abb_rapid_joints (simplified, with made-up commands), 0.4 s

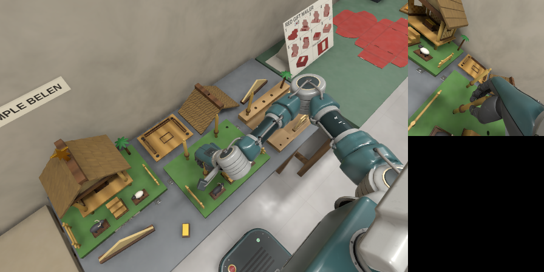R joints 78 33 -95 126 37 -91 95, 457 -5 150, 2 -2 -100, 100 0 2, 5, tips 15 37 124, 24 56 125, 6 59 125, -10 41 57, -21 38 54. Torso joints 738. Base. Camera 213 198 897, 39 -33 -86, -67 -74 -2
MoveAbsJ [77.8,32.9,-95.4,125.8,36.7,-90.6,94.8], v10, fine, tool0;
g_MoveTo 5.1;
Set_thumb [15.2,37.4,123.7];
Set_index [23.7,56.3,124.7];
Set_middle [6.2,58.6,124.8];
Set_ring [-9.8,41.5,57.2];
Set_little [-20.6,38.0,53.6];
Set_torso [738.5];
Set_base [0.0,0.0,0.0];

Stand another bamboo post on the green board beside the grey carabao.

MoveAbsJ [77.4,32.2,-96.1,125.8,35.3,-91.4,95.3], v10, fine, tool0;
g_MoveTo 0.0;
Set_thumb [16.1,48.9,119.8];
Set_index [22.5,50.7,122.6];
Set_middle [6.0,52.6,122.4];
Set_ring [-9.9,41.7,56.7];
Set_little [-20.0,38.0,53.9];
Set_base [-0.1,0.1,0.0];
